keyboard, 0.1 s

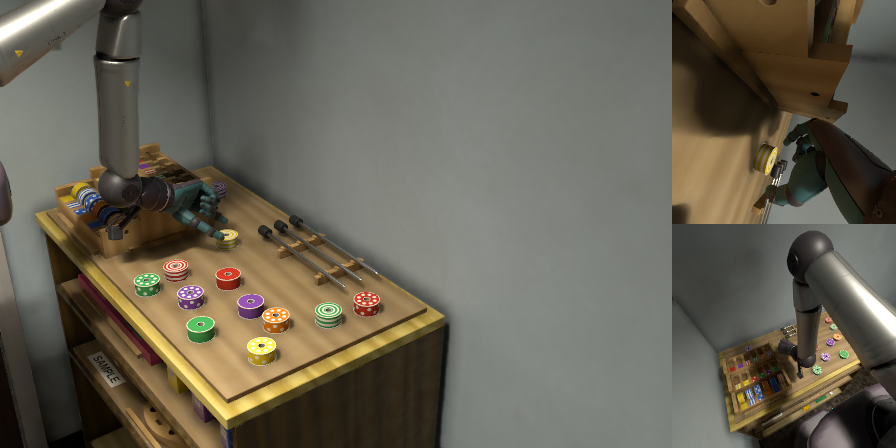R -230 732 1390, 82 57 -1, -4 7 100, 44, tips 15 7 124, 16 87 125, 6 44 74, -10 40 66, -21 39 59. Base. Camera 784, 0 46 89, 100 0 0

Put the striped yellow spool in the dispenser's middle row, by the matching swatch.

> d1 f10 x5 thumb 0 4 0 index -1 -7 -1
